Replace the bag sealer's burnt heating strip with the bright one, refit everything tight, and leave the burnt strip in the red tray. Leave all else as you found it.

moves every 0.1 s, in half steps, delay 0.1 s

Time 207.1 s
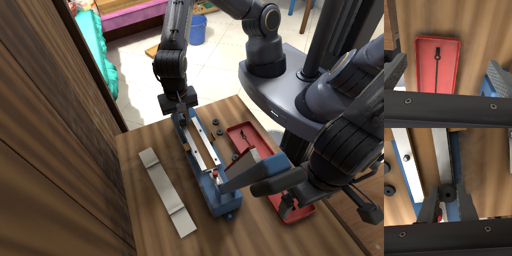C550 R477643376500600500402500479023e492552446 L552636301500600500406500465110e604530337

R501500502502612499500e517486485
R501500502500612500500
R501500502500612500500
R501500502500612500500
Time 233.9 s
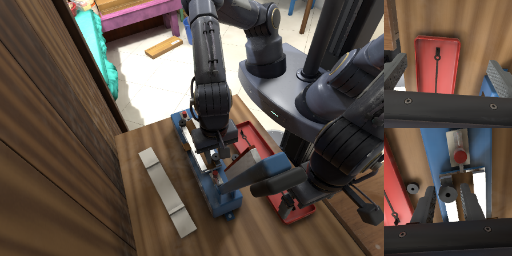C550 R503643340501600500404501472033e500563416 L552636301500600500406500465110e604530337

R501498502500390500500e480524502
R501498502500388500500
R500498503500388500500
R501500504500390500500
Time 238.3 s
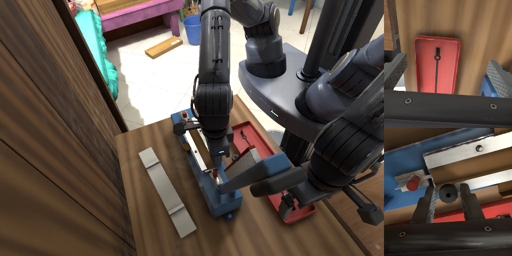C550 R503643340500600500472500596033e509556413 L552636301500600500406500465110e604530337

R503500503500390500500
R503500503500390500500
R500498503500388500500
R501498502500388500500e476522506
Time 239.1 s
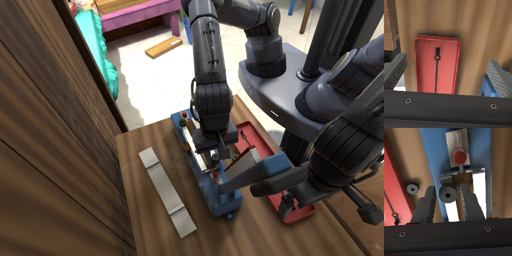C550 R503643340500600500407501463033e500563415 L552636301500600500406500465110e604530337

R503498503499388498500e481524503
R503500503500392500500
R500498503500392500500
R500498503500388500500
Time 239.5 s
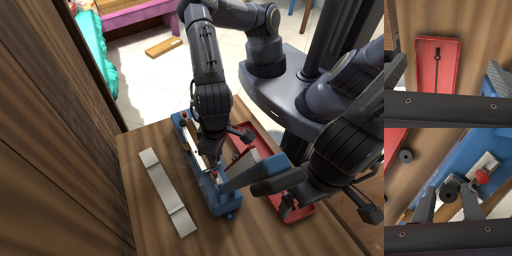C550 R503643340501600501465501406033e497567416 L552636301500600500406500465110e604531337

R500500503500390500500e484522503
R501500502499390498500
R501498502499388498500
R500498503498394501479
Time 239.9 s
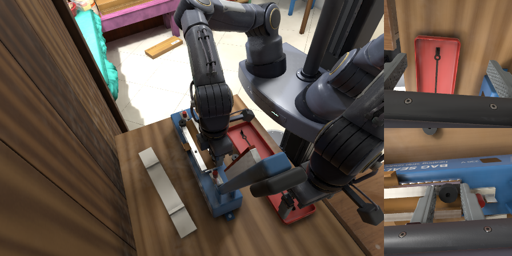C550 R503643340500600501545501411033e494572416 L552636301500600500406500465110e604530337

R503498503498432501500
R503498503500472500500
R500498503500492500500
hold
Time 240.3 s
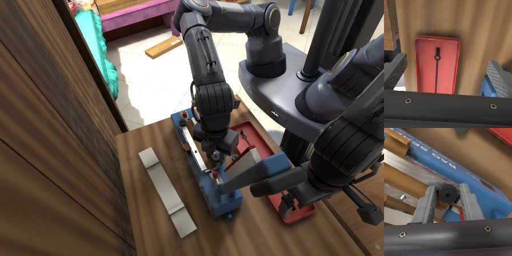C550 R503643340500600501584501446025e493573417 L552636301500600500406500465110e604530337

hold
hold
hold
R500498503500546500500e502500499
R500498503500592500500
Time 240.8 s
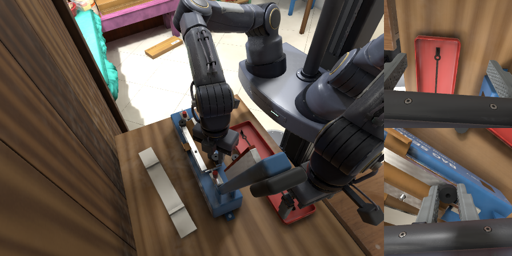C550 R503643340500600501582501443024e493573417 L552636301500600500406500465110e604530337

R500498503500608500500
R500500503500610500500
R500500503500612500500e510486499
R500500503500610500500
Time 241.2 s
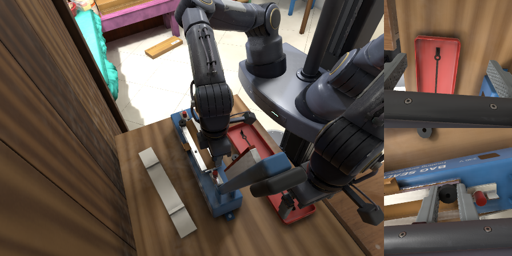C550 R503643340500600501515501401024e495570416 L552636301500600500406500465110e604530337

R500500503500610500500
R500500503500612500500e513484497
R500500503501612502500
R500500503501612502500
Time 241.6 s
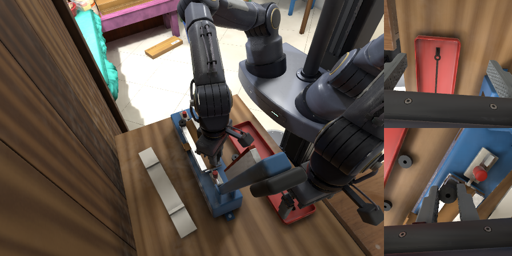C550 R503643340501600500446501416024e497566416 L552636301500600500406500465110e604530337

R500500503501612502500e516484497
R501500504501612502500
R501500504501612502500
R501500504501612502500
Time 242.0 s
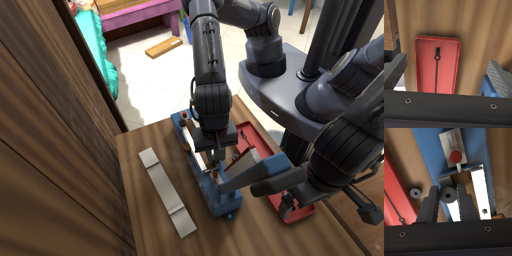C550 R503643340501600500400501494024e501562415 L552636301500600500406500465110e604530337

R501500504501610502500
R501500504501610502500e519488494
R501500504501610502500
R501500504501612502500
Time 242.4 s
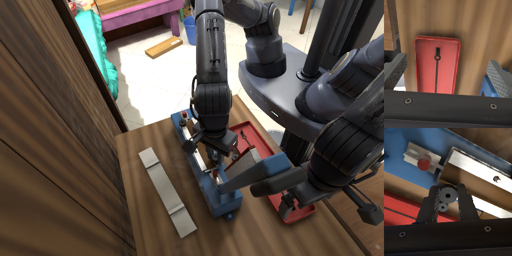C550 R503643340500600499429501570024e506558414 L552636301500600500406500465110e604530337

R501500504500608500500
R501500504501612502500
R503500503503610500500
R503500503500608500500
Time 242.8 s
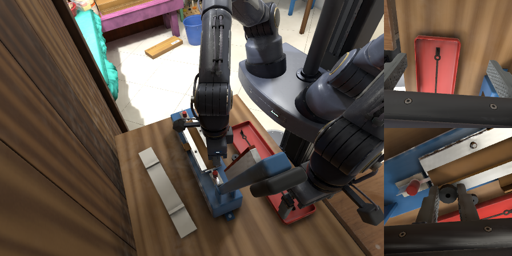C550 R503644340500600499504501600024e511555413 L552636301500600500406500465110e604530337

R503500503500610500500e523494490
R503500503500604500510
R501500502500568500509
R501500502500522500500
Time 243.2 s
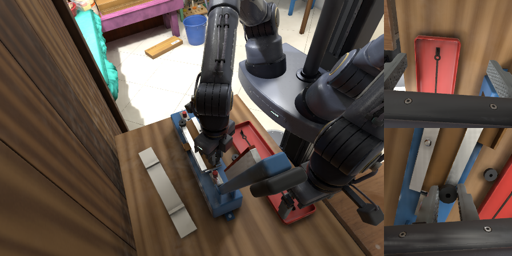C550 R503644340499600500573501569024e517552411 L552636301500600500406500465110e604531337

R501500502500466500500
R500498503500418500500
R500498503500400500500
R500498503500396500500
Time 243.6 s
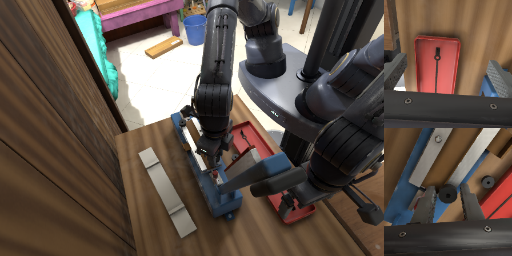C550 R503644340500600500545500589033e516553411 L552636301500600500406500465110e604531337

R501498502500394500500
R501498502500396500500e470516508
R500498503500396500500
R500498503500394500500
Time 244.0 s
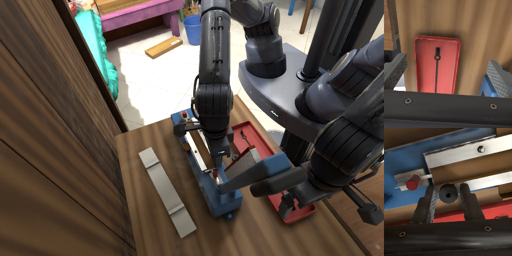C550 R503644340500600500469500595033e510556413 L552636301500600500406500465110e604530337

R503498503500398500500
R503498503500398500500
R501500504500396500500
R500500503500394500500e473524505
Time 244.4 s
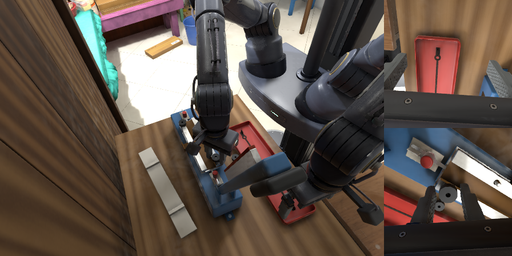C550 R503644340500600500411500545033e506559414 L552636301500600500406500465110e604530337

R501498502500396500500
R501498502500396500500
R501498502500398500500
R500498503500398500500
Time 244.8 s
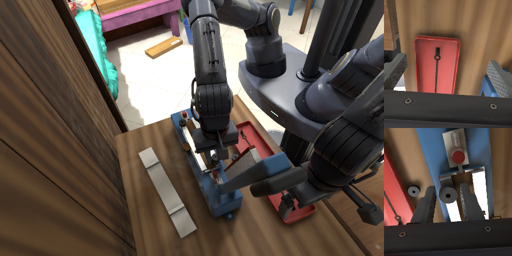C550 R503644340500600500403500478033e501563415 L552636301500600500406500465110e604530337

R500500503500396500500
R501500504500394500500
R501498504500394500500e481524503
R500498503500394500500
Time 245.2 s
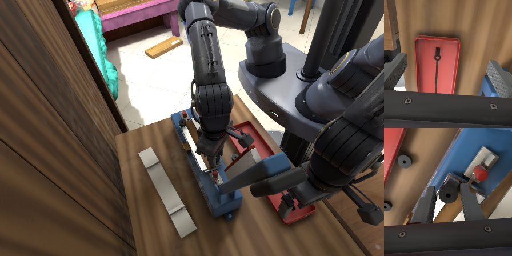C550 R503644340500600500455500411033e498566416 L552636301500600500406500465110e604530337

R500498503500398500500
R501498502500396500500
R501498502500396500500
R501500502499394498500e487522501
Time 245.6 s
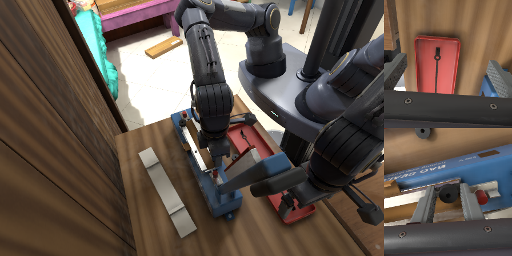C550 R503644340500600501531501405033e495570416 L552636301500600500406500465110e604530337

R500500503499396498500
R500498503500402500479
R501498502500436500500
R503498503500472500500
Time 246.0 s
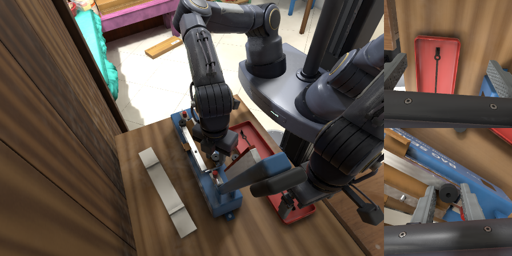C550 R503644340500600501587500450033e493574417 L552636301500600500406500465110e604531337

R501498504500492500500
hold
hold
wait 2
R500498503500546500500e502498499
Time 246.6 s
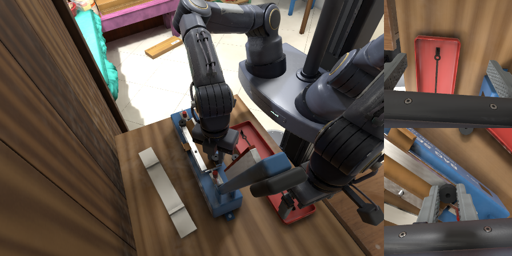C550 R503644340500600501590500456022e492574417 L552636301500600500406500465110e604531337

R500500503500590500500
R500500503500608500500
R500500503500608500500e509488498
R500500503500612500500
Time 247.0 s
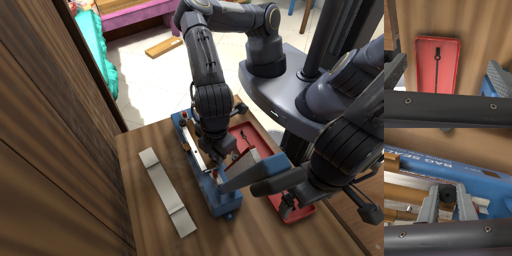C550 R503644340500600501555500417022e494572416 L552636301500600500406500465110e604530337

R500500503500610500500
R500500503500608500500
R500500503501608502500e511486498
R500500503501610502500
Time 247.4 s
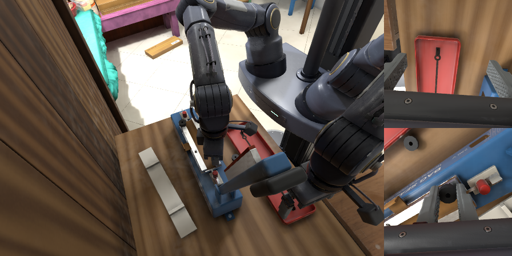C550 R503644340501600500477501403022e496568416 L552636301500600500406500465110e604530337

R500500503501610502500
R500500503501610502500
R500500503501610502500e514486495
R501500504501608502500
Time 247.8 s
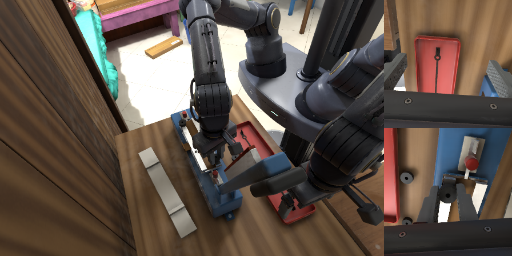C550 R503644340501600500418501443022e499564416 L552636301500600500406500465110e604530337

R501500504500610500500
R501500504502610499500
R501500504502606499500
R501500504500606500500
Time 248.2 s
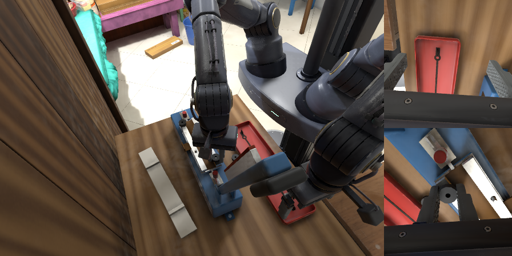C550 R503644340500600499402500521022e503560415 L552636301500600500406500465110e604530337

R500500503500606500500e519490491
R500500503500582500500
R500500503500560500500
R500500503500548500500
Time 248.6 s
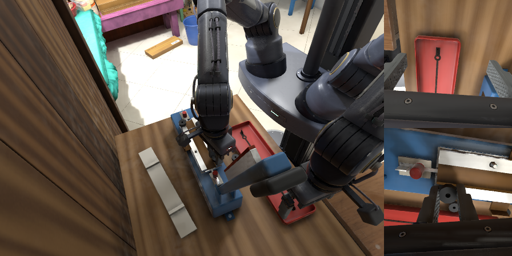C550 R503644340500600499449501586022e508557414 L552636301500600500406500465110e604530337

R500500503500546500500
R500500503500546500500
R500500503500544500500
R500500503500546500500
